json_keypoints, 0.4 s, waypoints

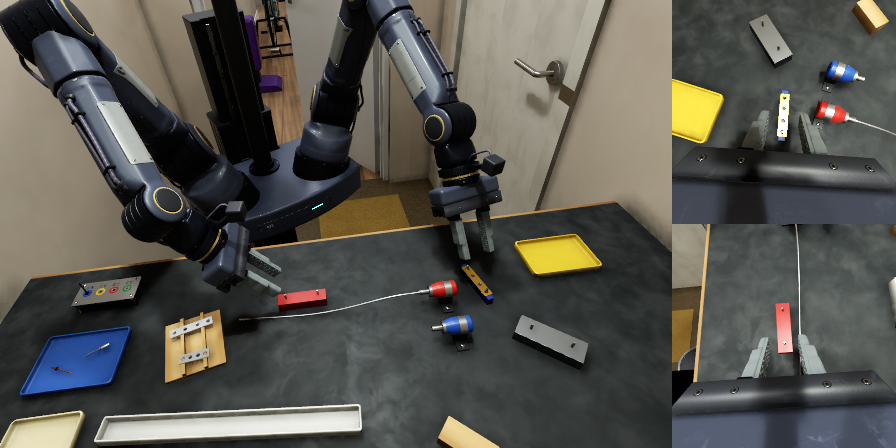R 457 -166 78, 25 56 -79, 91 -42 0, 36. L 605 169 82, 55 -11 -82, -20 -98 0, 38. Base. Camera 911 -254 578, -68 33 -66, 51 86 -8
{"right": {"points": [427.3, -232.7, 172.7, 432.1, -154.3, 77.8, 482.8, -177.5, 77.6]}, "left": {"points": [538.5, 182.4, 180.6, 599.2, 140.4, 81.7, 611.0, 197.1, 81.7]}, "base": [0.0, 0.0, 0.000]}

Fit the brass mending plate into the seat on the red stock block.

{"right": {"points": [430.9, -226.7, 158.2, 436.0, -148.3, 63.3, 486.7, -171.6, 63.1]}, "left": {"points": [544.6, 181.3, 162.4, 605.7, 139.1, 63.8, 617.4, 195.8, 63.7]}}
